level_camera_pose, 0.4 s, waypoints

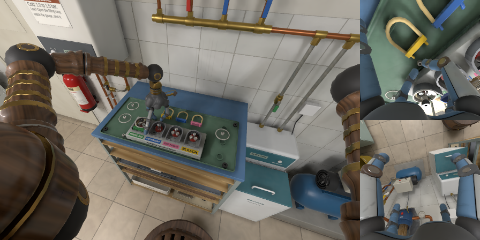R 820 447 153, 0 100 0, -25 0 97, 195, tips 0 -110 179, 109 0 179, 0 109 179, -109 0 179. L -131 665 604, -4 99 -10, 94 0 -34, 21, tips 0 20 179, 146 0 157, 0 -20 179, -146 0 158. Base. Camera 706, 0 75 66, 100 0 0
R705612288500600500475500597195t500500500i500500500m500500500r500500500 L467666401496599490594500466021t500500500i500500500m500500500r500500500 B500500500

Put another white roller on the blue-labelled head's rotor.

L467671401496599490594500466021r501500500 B500501500
